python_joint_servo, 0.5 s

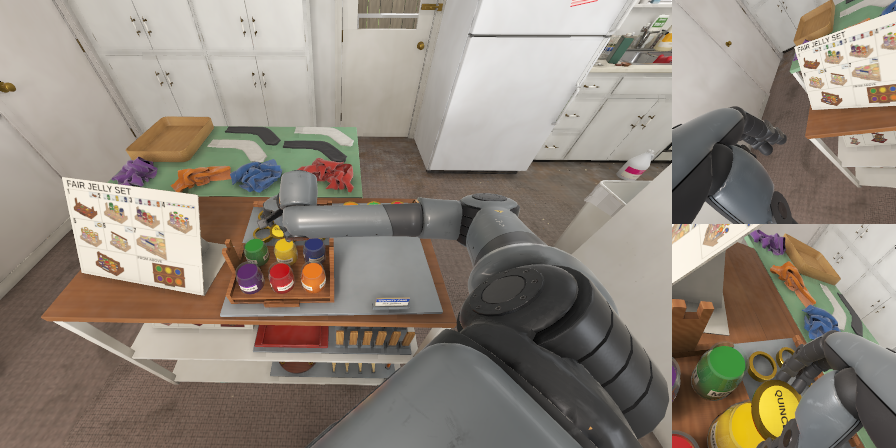R joints 34 60 -50 115 32 -65 59, 594 -192 177, 1 -1 -100, 100 6 1, 58, tips 16 9 124, 27 83 125, 6 83 124, -13 41 61. L joints -2 65 43 133 77 -103 25, 416 421 444, 0 0 -100, -100 0 0, 96, tips 17 13 122, 29 -106 123, 6 -107 125, -18 -107 121. Torso joints 736. Base. Head -35 46. Camera 116 -45 691, 57 -40 -72, -57 -82 0
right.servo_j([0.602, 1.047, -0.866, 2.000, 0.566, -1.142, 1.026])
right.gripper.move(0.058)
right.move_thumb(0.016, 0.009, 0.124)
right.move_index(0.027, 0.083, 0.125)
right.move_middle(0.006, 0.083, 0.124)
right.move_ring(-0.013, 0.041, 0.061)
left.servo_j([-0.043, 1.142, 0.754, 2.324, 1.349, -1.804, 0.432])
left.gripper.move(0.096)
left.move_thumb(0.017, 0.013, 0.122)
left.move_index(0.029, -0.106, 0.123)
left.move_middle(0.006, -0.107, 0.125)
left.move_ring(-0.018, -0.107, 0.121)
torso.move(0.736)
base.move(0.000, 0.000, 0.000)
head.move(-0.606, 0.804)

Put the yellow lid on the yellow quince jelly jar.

right.servo_j([0.541, 0.973, -0.919, 1.895, 0.447, -1.050, 1.050])
right.gripper.move(0.043)
right.move_thumb(0.016, 0.013, 0.124)
right.move_index(0.027, 0.082, 0.125)
right.move_middle(0.006, 0.080, 0.124)
left.servo_j([-0.044, 1.141, 0.755, 2.324, 1.349, -1.804, 0.431])
head.move(-0.605, 0.803)
